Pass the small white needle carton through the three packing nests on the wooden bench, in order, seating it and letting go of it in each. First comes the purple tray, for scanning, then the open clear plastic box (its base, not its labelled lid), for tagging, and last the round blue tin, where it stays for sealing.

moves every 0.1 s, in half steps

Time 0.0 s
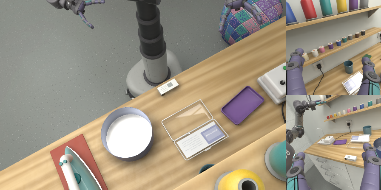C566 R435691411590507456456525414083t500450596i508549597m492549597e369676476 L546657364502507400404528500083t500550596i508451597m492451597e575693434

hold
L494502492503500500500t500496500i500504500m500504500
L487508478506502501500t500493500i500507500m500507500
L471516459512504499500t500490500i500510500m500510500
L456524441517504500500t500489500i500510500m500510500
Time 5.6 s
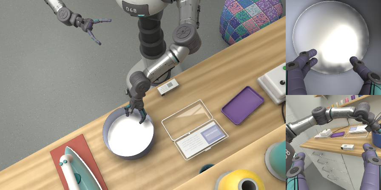C566 R435718411590507456456525414083t500450596i508549597m492549597e369703477 L462753333477585453410500544049t500531596i508470597m492471597e515704387

L511500522
L509500520
L506500513m500498500
hold
hold
hold
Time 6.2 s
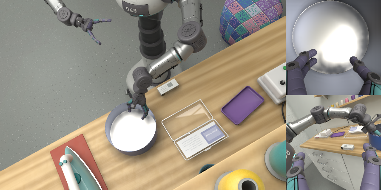C566 R435718411590507456456525414083t500450596i508549597m492549597e369703476 L464753337477585453410500544050t500531596i508470597m492470597e519702387

L500482500m500499499
L499462498
L502438499
L510424507500504500500
L534442535502516499500m500501500
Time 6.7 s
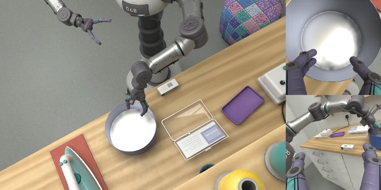C566 R435717411590507456456525414083t500450596i508549597m492549597e369703476 L465740338477585453411500545050t500531596i508470597m492469596e521696388

L559472559502528499500
L570490571503534498500
L569498574503536498500
R500500500 L566500573503538498500
L568502572503538498500
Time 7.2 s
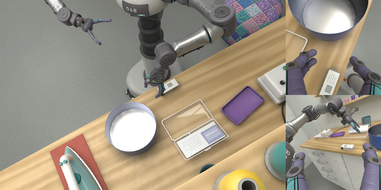C566 R435718411590507456456525414083t500450596i508549597m492549597e369703476 L482737356465587464429501570050t500531596i508470597m492470596e547695397

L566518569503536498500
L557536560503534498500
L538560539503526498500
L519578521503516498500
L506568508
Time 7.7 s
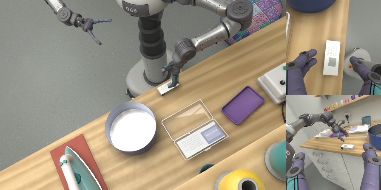C566 R435718411590507456456525414083t500450596i508549597m492549597e369702476 L495749369459588477450500587050t500531596i508470597m492470596e561702406

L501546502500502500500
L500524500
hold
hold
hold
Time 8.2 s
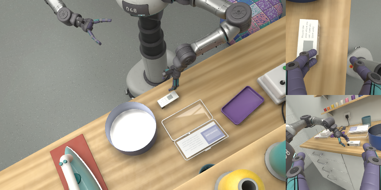C566 R435718411590507456456525414083t500450596i508549597m492549597e369702476 L495756370459588477451500587050t500531596i508470597m492470596e560704405

hold
hold
hold
L500500483
L500502466498498501500
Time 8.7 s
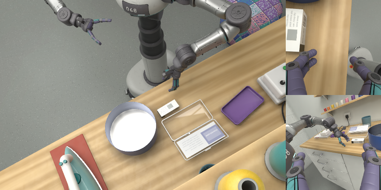C566 R435718411590507456456525414083t500450596i508549597m492549597e369702476 L495756368459588477451500587050t500531596i508470597m492470596e560704405

L500506444497496502500
L500508431497496502500
L500506441e479508481
L500504458500498503500
L499502478
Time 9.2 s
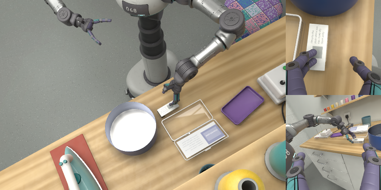C566 R435718411590507456456525414083t500450596i508549597m492549597e369702476 L495757354458587475449500586050t500531596i508470597m492470596e554705399

hold
hold
hold
Lt500503500i500497500m500497501
Lt500514499i500486499m500486500
Lt500529494i500470494m500471494
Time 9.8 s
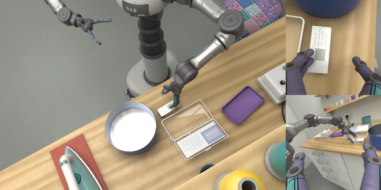C566 R435718411590507456456525414083t500450596i508549597m492549597e369702476 L495757353457587474449500586066t500539596i508462597m492462597e553706399

Lt500535486i500466487m500464485
Lt500528484i500472484m500472485
Lt500516487i500483487m500483487
hold
hold
hold
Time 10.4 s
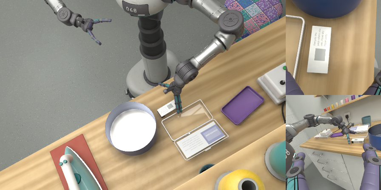C566 R435718411590507456456525414083t500450596i508549597m492549597e369702476 L495757353457587474448500586083t500573579i508427580m492427580e553706399

L500498497500494500500t500497503i500504504m500503503
L499496496500488500500t500494506i500508507m500507506
L499496496499480498500t500491508i500511509m500510508
L499496496499472498500t500492506i500512508m500511508
L499494496498468501500i500510506m500510507
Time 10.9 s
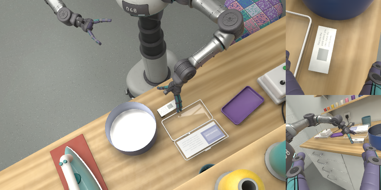C566 R435718411590507456456525414083t500450596i508549597m492549597e369702476 L495757352461587469439501579083t500564587i508436587m492435587e553704399

L499496496498464501500i500503502m500504503
L499496496500464500500t500499501i500503502m500504503
L499496496500464500500t500496503
L499496496500464500500
L499496496500464500500t500496503
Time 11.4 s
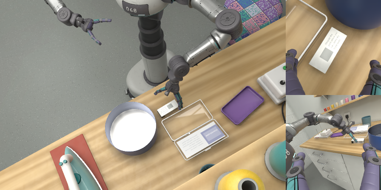C566 R435718411590507456456525414083t500450596i508549597m492549597e369702476 L495756350473586457416501554083t500560590i508443592m492443592e550702397

L498496494500464500500
L497496495500464500500t500499501
L498498497500462500500
L499498496500464500500
L499496496500464500500
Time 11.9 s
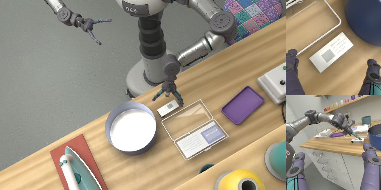C566 R435718411590507456456525414083t500450596i508549597m492549597e369702476 L494755348491586451402501519083t500557592i508444592m492443593e545701394

L498496494500464500500
L498498494500464500500
L498498494500464500500e477506489
L498498494500464500500
L499500496500464500500
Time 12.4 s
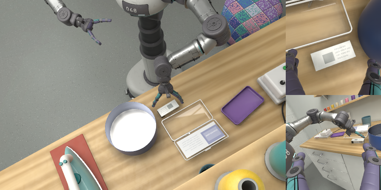C566 R435718411590507456456525414083t500450596i508549597m492549597e369702476 L494754347507586450401501488083t500557592i508444592m492443593e539701391

L498500494500464500500
L498500494500466500500
L499502496500466500500
L499506496500470500500
L499512496500480500500
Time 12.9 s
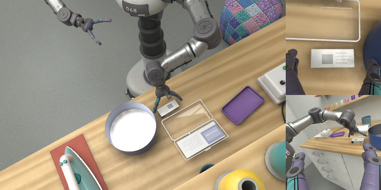C566 R435718411590507456456525414083t500450596i508549597m492549597e369702476 L494755345524587456412500453083t500557592i508444592m492443593e531702389

L500516497500488500500
hold
L500504500
L500500500
hold
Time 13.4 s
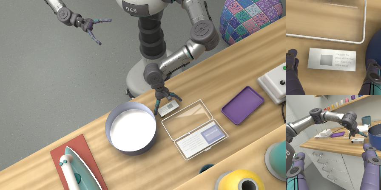C566 R435718411590507456456525414083t500450596i508549597m492549597e369702476 L494758345526587457414501449083t500557592i508444592m492443593e530703388

hold
hold
L500506500
L500514500
L500522500
L502526499
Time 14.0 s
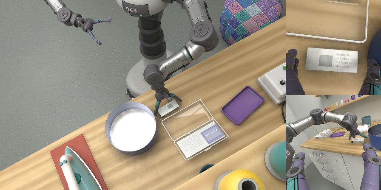C566 R435718411590507456456525414083t500450596i508549597m492549597e369702476 L494760345526587457414500449083t500557592i508444592m492443593e529704388

L502522499
L500516500
L501510502
hold
L500500500
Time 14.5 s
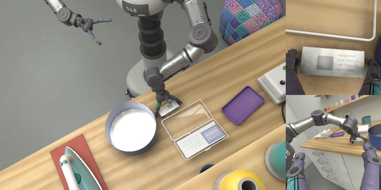C566 R435718411590507456456525414083t500450596i508549597m492549597e369702476 L494764345526587457414501449083t500557592i508444592m492443593e529706388

hold
Lt500496502i500501501m500504502
Lt500492504i500504503m500507504
Li500504503
Li500506503m500506502
Lt500502499i500507503m500501501
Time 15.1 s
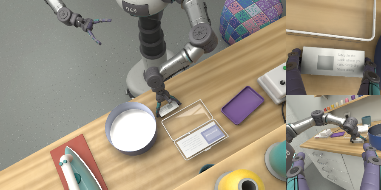C566 R435718411590507456456525414083t500450596i508549597m492549597e369702476 L494764345526587457414500449083t500551595i508449596m492449596e528706388

Li500507501
hold
Li500505500m500501500
Li500505500
Lt500496502i500502500m500504501
Lt500490504i500504501m500507502
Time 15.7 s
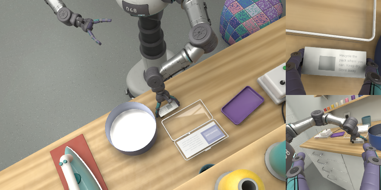C566 R435718411590507456456525414083t500450596i508549597m492549597e369702476 L494764345526587457414500449083t500553594i508455596m492450596e528706388

Lt500486505i500507502m500510503
L500496500i500510502m500509503
L501484502t500488504i500513502m500509502
L503466500
L510440500500498500500i500513502m500507502
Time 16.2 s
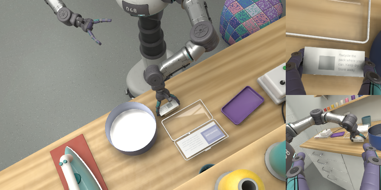C566 R435718411590507456456525414083t500450596i508549597m492549597e369702476 L495761345526587457414500449083t500549596i508456596m492455597e529704388

L524424500m500505502
L554436501500496500500
L583456503500494500500
L600478503500492500500
L604494502500492500500
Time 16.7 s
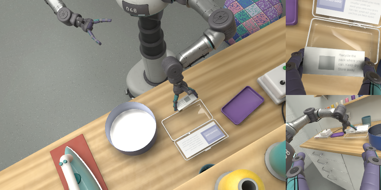C566 R435718411590507456456525414083t500450596i508549597m492549597e369702476 L515747345528587459417500444083t500549596i508456596m492454597e544698394

L604498502500494500500e571518541
L604500502500494500500
L607502503500492500500
L606502504500492500500
L604508502500494500500
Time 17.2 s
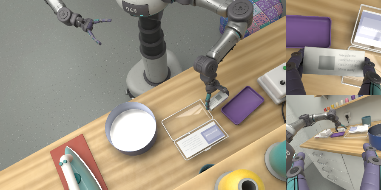C566 R435718411590507456456525414083t500450596i508549597m492549597e369703476 L541747345530587460421500439083t500549596i508456596m492454597e561702407

L602516502500494500500
L594522502499494498500t500490503i500514502m500507502
L584528502499496498500
L564526501
L540518501
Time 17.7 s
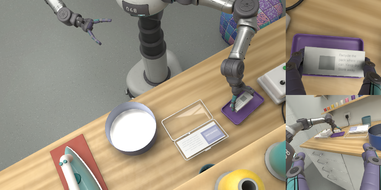C566 R435718411590507456456525414083t500450596i508549597m492549597e369703476 L565753346532587461423500436083t500550596i508457597m492454597e568707415

L518508502
L506502501
hold
hold
L500510500500498503500
L502522499498496504500
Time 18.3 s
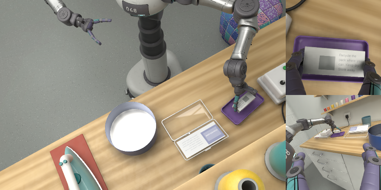C566 R435718411590507456456525414083t500450596i508549597m492549597e369703476 L568755346532587461424499436083t500550596i508457597m492454597e568708415

L503530498
L502532499498498501500
L500528500
L500518500
L500508500
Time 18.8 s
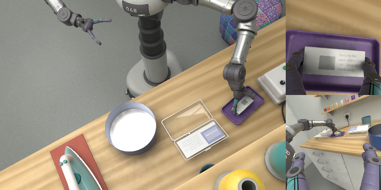C566 R435718411590507456456525414083t500450596i508549597m492549597e369703476 L568763345531587461425498434083t500550596i508457597m492454597e567709414

Lt500491503i500515503m500505502
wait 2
Lt500496502i500507501m500503501
Lt500499500i500500499m500501500
Lt500500501i500499500m500499500
Lt500500501i500499500
Lt500500501i500499500m500499500
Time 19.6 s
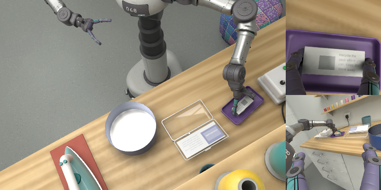C566 R435718411590507456456525414083t500450596i508549597m492549597e369703476 L568763345531587461425498434083t500553595i508455596m492452597e567709414

Lt500499500
Lt500502498i500496500m500496498
Lt500505495i500489496m500491495
Lt500507494m500491495
Lt500503498m500495498
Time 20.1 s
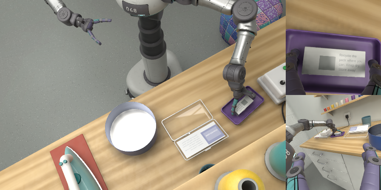C566 R435718411590507456456525414083t500450596i508549597m492549597e369703476 L568763345531587461425497434083t500559590i508445593m492444593e567709414

Lt500500501m500499499
hold
hold
hold
L500490500
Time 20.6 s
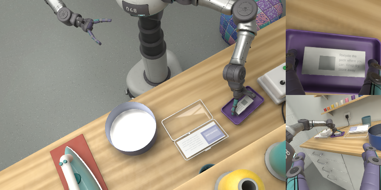C566 R435718411590507456456525414083t500450596i508549597m492549597e369703476 L568763345531587461425498434083t500558592i508444593m492444592e567709414

L500474500
L500462500500500497500
L498460501
L498470501499500498500
L500486500499500498500
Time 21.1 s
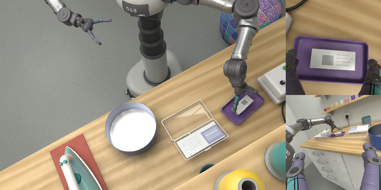C566 R435718411590507456456525414083t500450596i508549597m492549597e369703476 L568755346533586461425499434083t500558592i508444593m492444592e568707415

hold
hold
hold
L500508500
L499518498500502497500
L499528498499502496500
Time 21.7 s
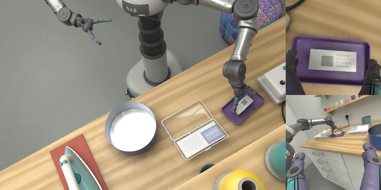C566 R435718411590507456456525414083t500450596i508549597m492549597e369703476 L568757345534585461424500435083t500558592i508444593m492444592e568708415

L497534500
L497532500499500498500
L499522498
L500512500
hold
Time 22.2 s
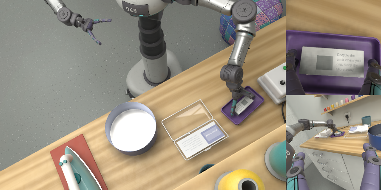C566 R435718411590507456456525414083t500450596i508549597m492549597e369703476 L568763345535585460424500435083t500558592i508444593m492444592e567708413

L500500500
hold
Lt500496502i500501501
Lt500492504i500505503m500503502
Lt500493504
Li500506503m500503502
Lt500497501i500505502m500504502
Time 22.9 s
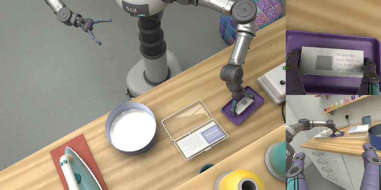C566 R435718411590507456456525414083t500450596i508549597m492549597e369703476 L568763345535585460424500435083t500551596i508448595m492446594e567708413

Lt500499500i500505502m500504503
Lt500502499m500499500
Li500506501
Lt500499501i500502501m500504502
Lt500492503i500503501m500508503
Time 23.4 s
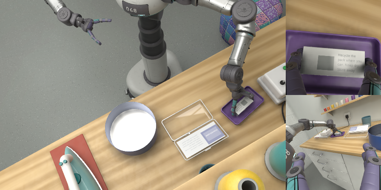C566 R435718411590507456456525414083t500450596i508549597m492549597e369703476 L568763345535585460424500435083t500552595i508453597m492447595e567708413

Lt500486505i500506502m500511504
Li500507502m500508503
L500498500i500508502
L501486502i500509502
L500470500m500507503
L493446497500502500500
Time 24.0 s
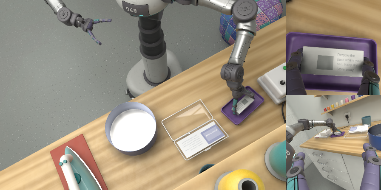C566 R435718411590507456456525414083t500450596i508549597m492549597e369703476 L568761345535585460424500435083t500548597i508453597m492450596e567708414

L482430496
L454438491500506500500
L427456483500510500500
L411476478500510500500
L405492477500510500500e462486456
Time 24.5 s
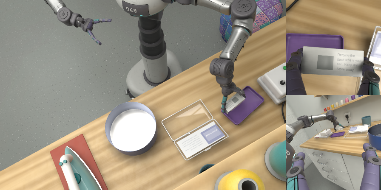C566 R435718411590507456456525414083t500450596i508549597m492549597e369703476 L553747341532585458420500440083t500548597i508454597m492450596e563703409

L403500478500512500500e456490455
L403502478500512500500e452492456
L406504478500510500500
L406508478500510500500
L412514479498510501500
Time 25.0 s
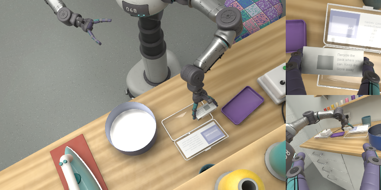C566 R435718411590507456456525414083t500450596i508549597m492549597e369703476 L526748335528585455414501449083t500548597i508454597m492450596e549701397

L423520481500508503500
L445518488500506500500
L465514493
L482508496500500500500
hold
